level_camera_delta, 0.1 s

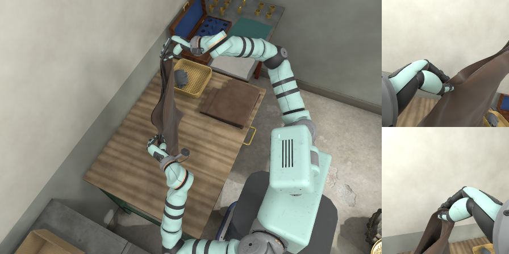R -133 700 697, -76 59 -27, -51 -30 81, 0, tips 10 30 105, 18 40 105, 3 42 107. L -167 896 481, 2 38 92, 96 24 -12, 0, tips 14 -30 105, 18 -42 105, 3 -40 106. Base. Camera 2148, -4 86 50, 100 5 0

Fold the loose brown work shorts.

R504508506501491500500t507536481i497479488m502485492 L484481492489507503500t504464480i496523486m501512492
